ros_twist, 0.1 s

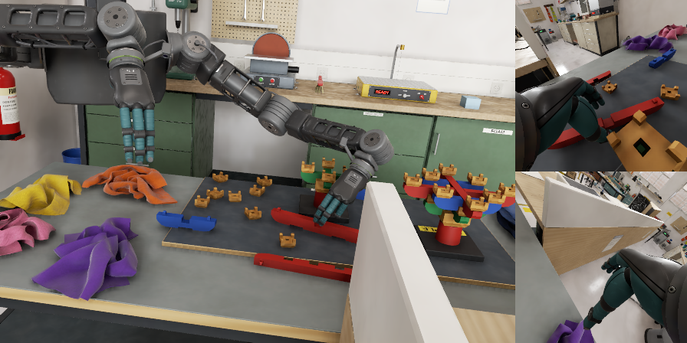R 636 5 304, 0 0 -100, 100 0 0, 96, tips 15 -12 123, 21 106 124, 4 106 125, -13 107 122. L 527 481 64, -27 -26 -93, -68 73 -1, 54, tips 15 -12 125, 24 -81 126, 6 -82 125, -10 -40 66. Base. Camera 1426 -105 549, -86 37 -34, 37 93 7

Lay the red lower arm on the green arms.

right_twist: {linear: {x: 0.000, y: 0.000, z: 0.000}, angular: {x: 0.00, y: 0.00, z: 0.00}}
right_gripper: {position: 0.096}
right_thumb: {thumb_x: 0.000, thumb_y: 0.000, thumb_z: 0.000}
right_index: {index_x: 0.000, index_y: 0.000, index_z: 0.000}
right_middle: {middle_x: 0.000, middle_y: 0.000, middle_z: 0.000}
right_ring: {ring_x: 0.000, ring_y: 0.000, ring_z: 0.000}
left_twist: {linear: {x: -0.017, y: -0.013, z: -0.057}, angular: {x: 0.00, y: 0.00, z: 0.00}}
left_gripper: {position: 0.050}
left_thumb: {thumb_x: -0.001, thumb_y: -0.062, thumb_z: 0.000}
left_index: {index_x: 0.000, index_y: 0.065, index_z: 0.000}
left_middle: {middle_x: 0.000, middle_y: 0.061, middle_z: 0.000}
left_ring: {ring_x: 0.000, ring_y: 0.000, ring_z: 0.000}
cmd_vel: {linear: {x: 0.000, y: 0.000}, angular: {z: 0.00}}
